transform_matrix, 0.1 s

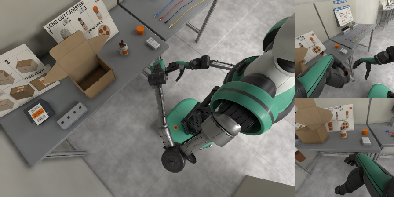R 357 51 938, 6 66 -75, 99 -16 -6, 85, tips 15 -3 124, 21 96 126, 4 97 126, -12 97 122, -28 97 106. L 353 159 1120, -21 -37 -91, -87 50 0, 4, tips 17 -33 124, 15 -60 125, 7 -45 63, -10 -43 56, -22 -42 51. Base. Camera 154 529 1846, 21 -25 -94, -72 -69 2
right matrix: 0.158 0.986 0.059 0.357 0.731 -0.156 0.664 0.051 0.664 -0.062 -0.745 0.938; gripper: 0.085; thumb: 0.015 -0.003 0.124; index: 0.021 0.096 0.126; middle: 0.004 0.097 0.126; ring: -0.012 0.097 0.122; little: -0.028 0.097 0.106
left matrix: -0.456 -0.866 -0.208 0.353 -0.784 0.501 -0.367 0.159 0.422 -0.005 -0.907 1.120; gripper: 0.004; thumb: 0.017 -0.033 0.124; index: 0.015 -0.060 0.125; middle: 0.007 -0.045 0.063; ring: -0.010 -0.043 0.056; little: -0.022 -0.042 0.051
base: 0.000 0.000 0.000

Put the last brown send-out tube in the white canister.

right matrix: 0.157 0.986 0.057 0.357 0.731 -0.155 0.665 0.051 0.664 -0.063 -0.745 0.938; thumb: 0.015 -0.004 0.124; index: 0.021 0.097 0.126
left matrix: -0.477 -0.860 -0.182 0.355 -0.816 0.510 -0.273 0.151 0.328 0.019 -0.945 1.137; gripper: 0.000; thumb: 0.018 -0.052 0.117; index: 0.019 -0.040 0.117; ring: -0.010 -0.042 0.056; little: -0.021 -0.041 0.051
